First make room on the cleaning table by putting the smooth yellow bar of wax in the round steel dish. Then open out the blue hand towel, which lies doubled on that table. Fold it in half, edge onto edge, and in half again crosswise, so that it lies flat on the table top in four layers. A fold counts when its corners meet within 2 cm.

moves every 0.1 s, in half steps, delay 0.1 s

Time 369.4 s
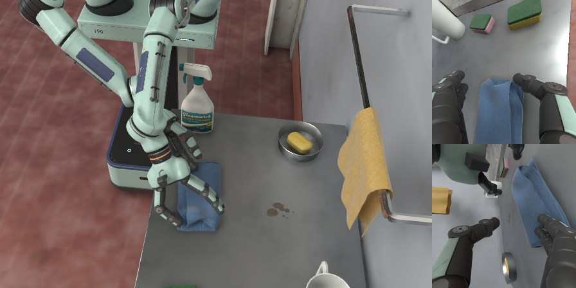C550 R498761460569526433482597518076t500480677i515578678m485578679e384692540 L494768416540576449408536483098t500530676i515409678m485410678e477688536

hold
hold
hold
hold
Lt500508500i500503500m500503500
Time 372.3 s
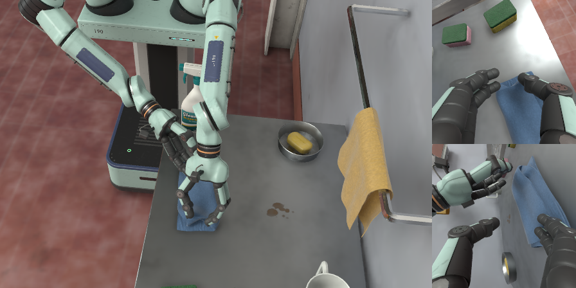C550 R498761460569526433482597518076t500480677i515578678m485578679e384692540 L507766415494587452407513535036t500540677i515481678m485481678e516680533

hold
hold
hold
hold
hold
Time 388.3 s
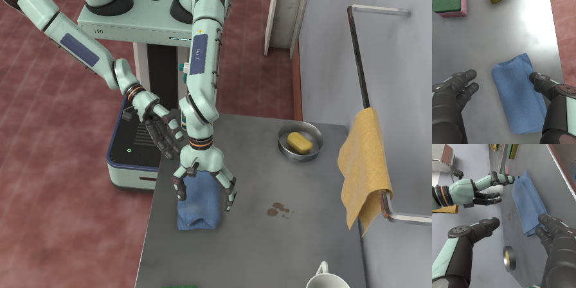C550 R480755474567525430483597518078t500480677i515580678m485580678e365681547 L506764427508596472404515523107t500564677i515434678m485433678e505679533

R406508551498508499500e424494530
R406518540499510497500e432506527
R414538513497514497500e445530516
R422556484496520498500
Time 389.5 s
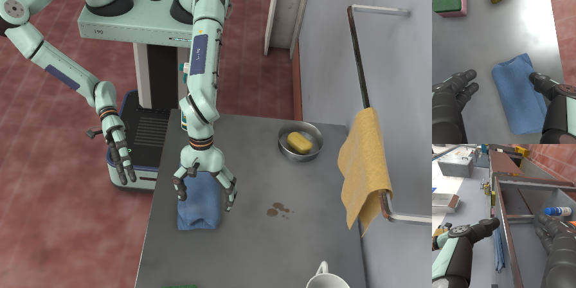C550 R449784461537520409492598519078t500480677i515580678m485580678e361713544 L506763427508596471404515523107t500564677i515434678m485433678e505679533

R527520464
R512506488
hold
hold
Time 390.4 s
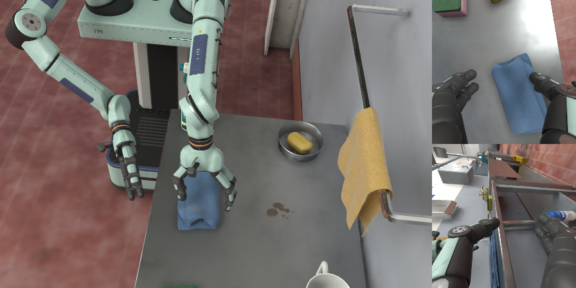C550 R453788454532520407494598519078t500480677i515580678m485580678e367717542 L506764427508596472404515523107t500564677i515434678m485433678e505679533

hold
hold
Rt500488500
Rt500479502
Rt500475503
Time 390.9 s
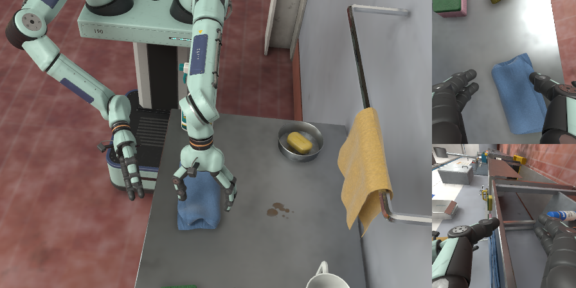C550 R453788454532520407494598519083t500474677i515580678m485580678e367717542 L506764427508596472404515523107t500564677i515434678m485433678e505679533

Rt500475502
Rt500474500
Rt500478499
Rt500483499
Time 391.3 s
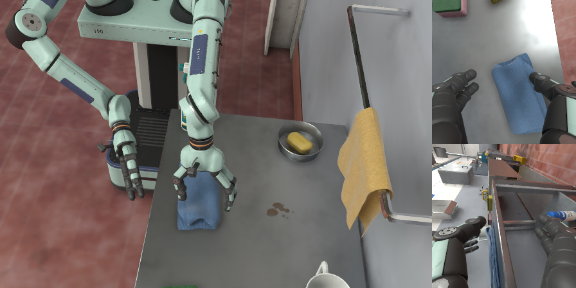C550 R453788454532520407494598519115t500443679i515580678m485580678e367717542 L506764427508596472404515523107t500564677i515434678m485433678e505679533

Rt500488499
Rt500491500
Rt500492500
Rt500493499
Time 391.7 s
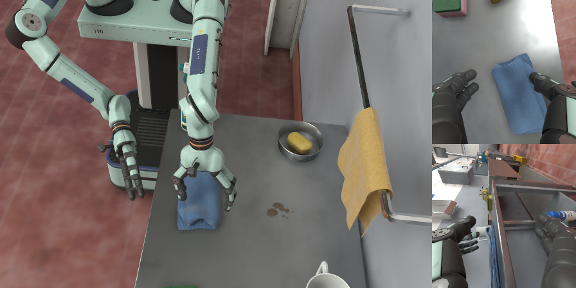C550 R453788454532520407494598519131t500427678i515580678m485580678e367717542 L506764427508596472404515523107t500564677i515434678m485433678e505679533

Rt500492499
Rt500492499
Rt500493499
hold
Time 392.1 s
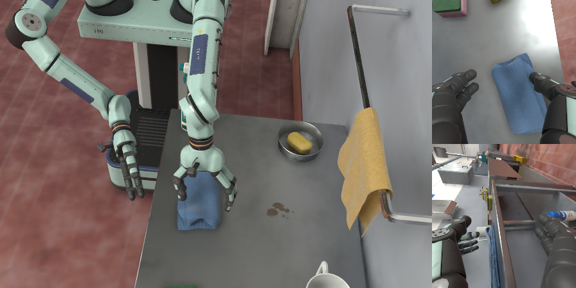C550 R453788454532520407494598519141t500417677i515580678m485580678e367717542 L506764427508596472404515523107t500564677i515434678m485433678e505679533

R499500502
hold
Rt500499500
R498500499
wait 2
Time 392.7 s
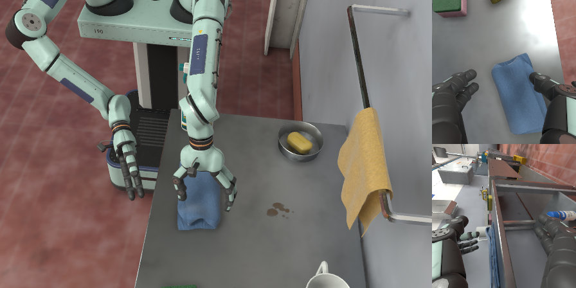C550 R453788454532520407494598519144t500414677i515580678m485580678e367717542 L506764427508596472404515523107t500564677i515434678m485433678e505679533

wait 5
R493500510500498500500
R487502520502496501500
R483502525501494503500
R483502523499492502500
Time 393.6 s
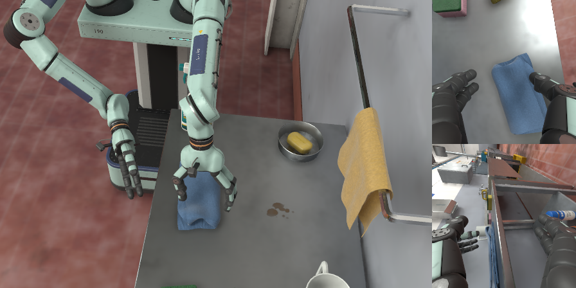C550 R451788457533521408493598520144t500414677i515580678m485580678e363716543 L506764427508596472404515523107t500564677i515434678m485433678e505679533

R489502515
hold
hold
hold
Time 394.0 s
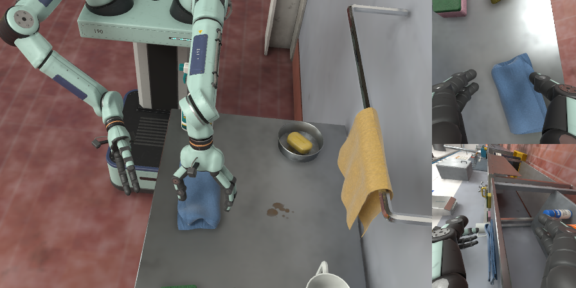C550 R449788459536521409492598519144t500414677i515580678m485580678e361715544 L506764427508596472404515523107t500564677i515434678m485433678e505679533

hold
Lt500486500i500511500m500510500
Lt500474500i500514500m500515500
Lt500477501i500514500m500514500
Lt500481501
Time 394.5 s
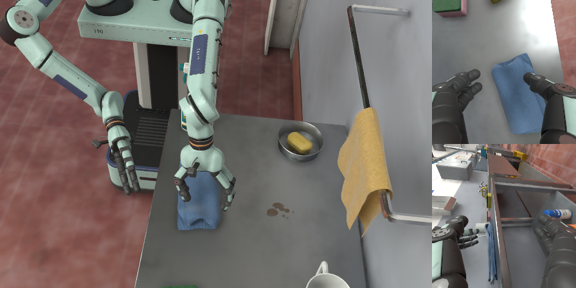C550 R450788459536521409492598519144t500414677i515580678m485580678e361715544 L506764427508596472404515523080t500547677i515444678m485444678e505679533

Lt500482500
Lt500481499
Lm500501500
Lt500493499
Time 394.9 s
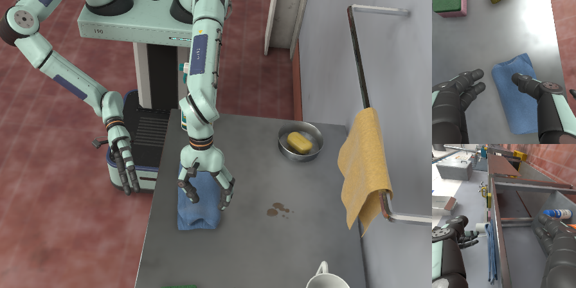C550 R450788459536521409492598519144t500414677i515580678m485580678e361715544 L506764427508596472404515523051t500522677i515449678m485449678e505679533

hold
hold
L497500507504510495500
L491500516511522490500
L487500520514528487500
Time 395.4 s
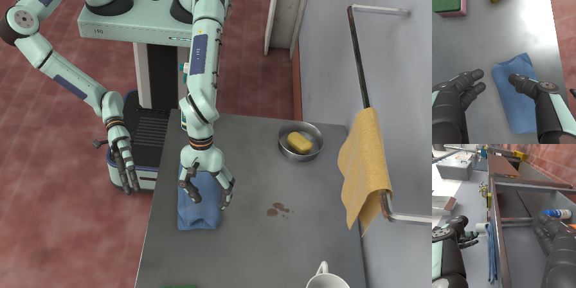C550 R450788459536521409492598519144t500414677i515580678m485580678e361715544 L506764428509596473405516528049t500520677i515449678m485449678e504679533

L486500522515532485500
L488500523515532485500
L488500523518532484500
L488500523518532484500
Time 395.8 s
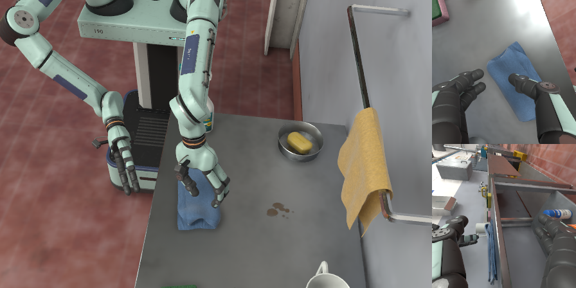C550 R450788459536521409492598519144t500414677i515580678m485580678e361715544 L503764432514597481416522550049t500520677i515449678m485449678e500682533

L486502522517532486500
L486500522515532485500
L488500523515532485500
L485500524518532484500
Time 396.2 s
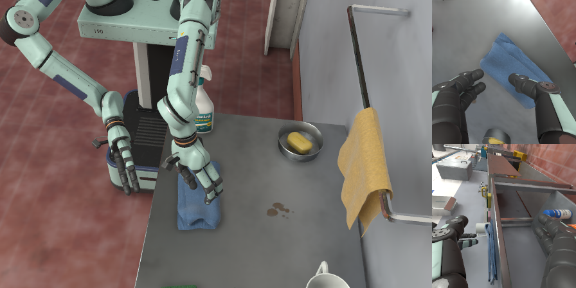C550 R450788459536521409492598519144t500414677i515580678m485580678e361715544 L500764437521597488433523571049t500520677i515449678m485449678e496683533

L486500522518532484500
L486502522515532485500
L488500523515532485500
L487500525515532485500
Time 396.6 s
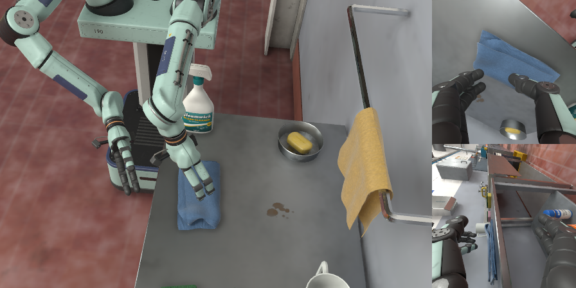C550 R450788459536521409492598519144t500414677i515580678m485580678e361715544 L498764442530595493454521587049t500520677i515449678m485449678e491683533

L487502525518532484500
L485502524518532484500
L486502522515532485500
L485500524515532485500
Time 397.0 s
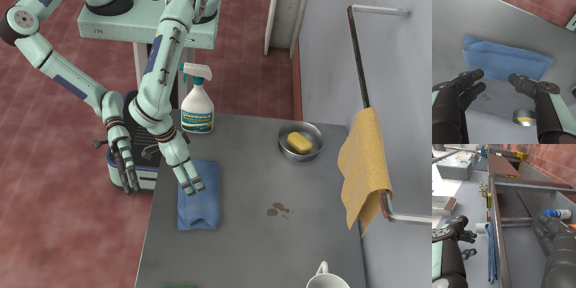C550 R450788459536521409492598519144t500414677i515580678m485580678e361715544 L495764447539592496478513597049t500520677i515449678m485449678e485682535

L489502526515532485500
L486506529517532486500
L487514531515532485500
L486532538512524488500
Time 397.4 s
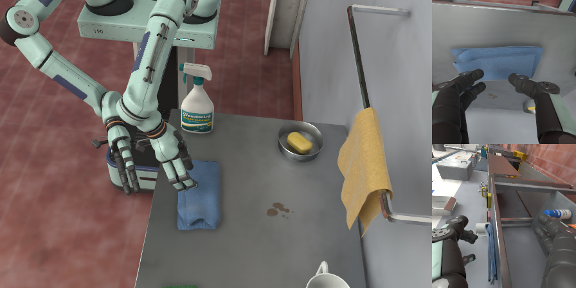C550 R450788459536521409492598519144t500414677i515580678m485580678e361715544 L493765452548588496502503600049t500520677i515449678m485449678e480677538

L489546541508514492500
L494536528
hold
L499500502
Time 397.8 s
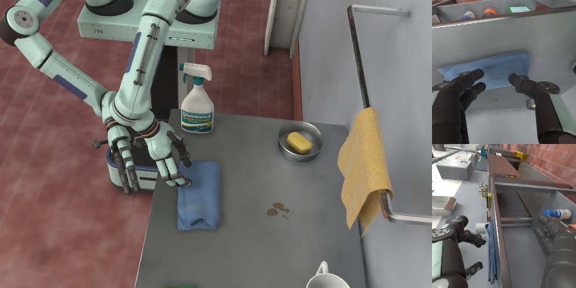C550 R450788459536521409492598519144t500414677i515580678m485580678e361715544 L491772459552585495512498599048t500520677i515449678m485449678e478675539

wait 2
L500500500
L498504499
L496508500
L496510500
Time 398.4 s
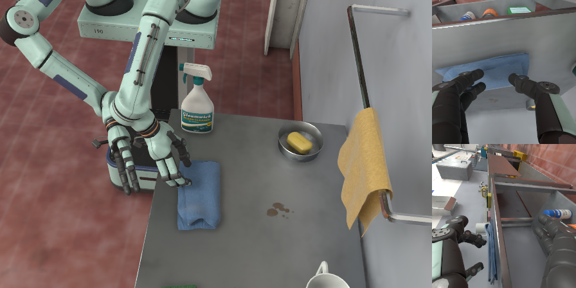C550 R450788459536521409492598519144t500414677i515580678m485580678e361715544 L491773459551586495511498599048t500520677i515449678m485449678e478676539

L496510500
L497512501
L499512502
L500512500
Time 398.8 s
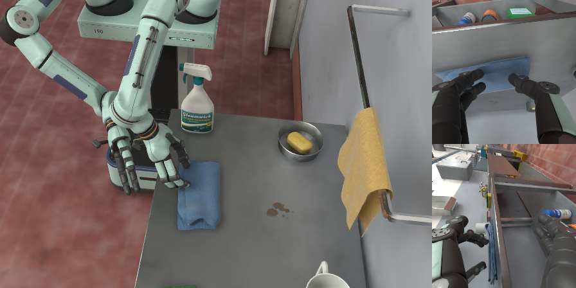C550 R449788459536521409492598519144t500414677i515580678m485580678e361715544 L490775459551586496511498599048t500520677i515449678m485449678e477677539

L500510500
L500510500
L500510500
L500508500
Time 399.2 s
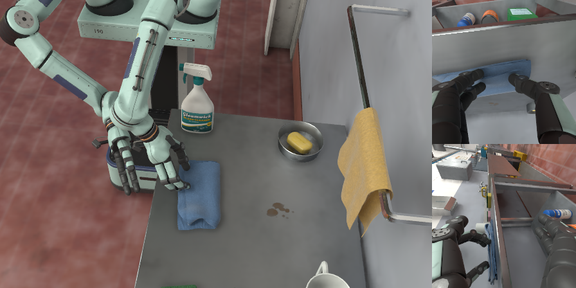C550 R449788459536521409492598519144t500414677i515580678m485580678e361715544 L490777459551586495511498599048t500520677i515450678m485449678e477679538

hold
hold
L500506500
hold
hold
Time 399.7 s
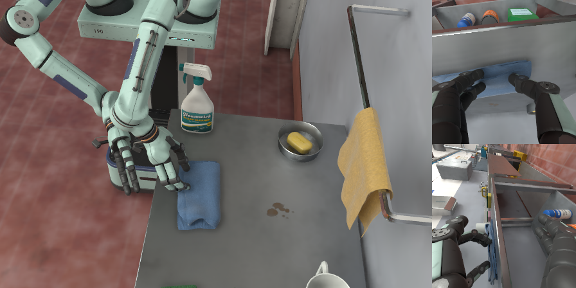C550 R450788459536521409492598519144t500414677i515580678m485580678e361715544 L490778459551586495511499599048t500520677i515450678m485449678e477679538

hold
Lt500516500
hold
Lt500517500i500499500
Lt500511500
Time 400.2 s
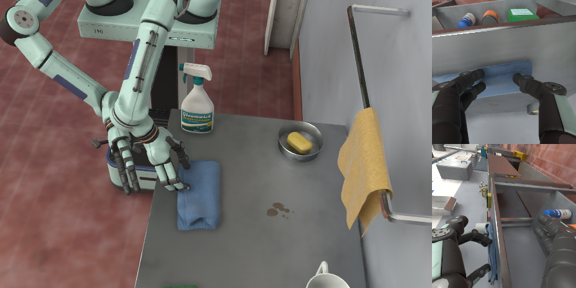C550 R449788459536521409492598519144t500414677i515580678m485580678e361715544 L490778459551586495511499599061t500534677i515451678m485449678e477679538

hold
Lt500503500
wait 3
L499498502
L499490502
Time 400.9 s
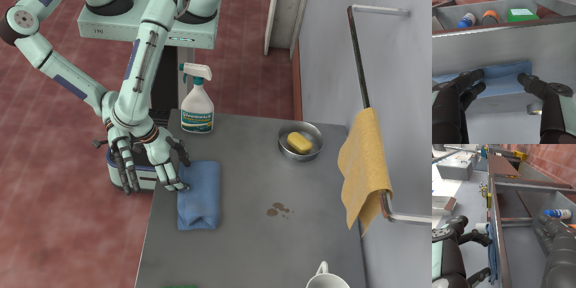C550 R449788459536521409492598519144t500414677i515580678m485580678e361715544 L490778459551586495511499599067t500539676i515450678m485449678e477679538

L502480501
L502474501
L500476500
L500480500
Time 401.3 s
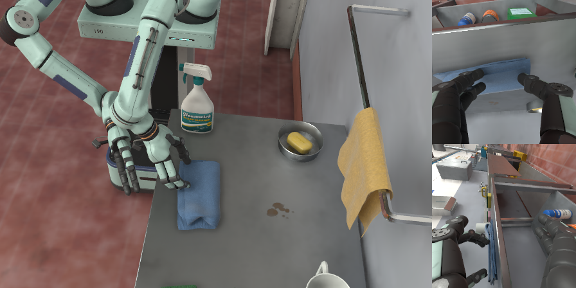C550 R450788459536521409492598519144t500414677i515580678m485580678e361715544 L490774459551586495512499599067t500540676i515450678m485449678e477676539

hold
L500496500
hold
Rt500502500i500503500m500503500 L500498500t500507500i500505500m500506500
R494496508t500499500i500506500m500506500 L500478500t500511500i500502500m500502500
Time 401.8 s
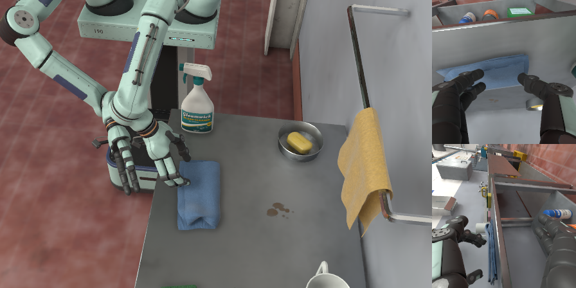C550 R450788459536521409492598519144t500414677i515580678m485580678e361715544 L490772459551586495511498599068t500540677i515450678m485449678e477675539

R488492519t500495500i500509500m500509500 L502446501t500513500i500498500m500498500
R478486532t500493500i500507500m500507500 L510418502498496504500t500512500i500492500m500492500
R470482539i500504500m500504500 L524404504499492508500t500512500i500489500m500489500
R467482542 L545406506500486515500t500512500i500488500m500488500
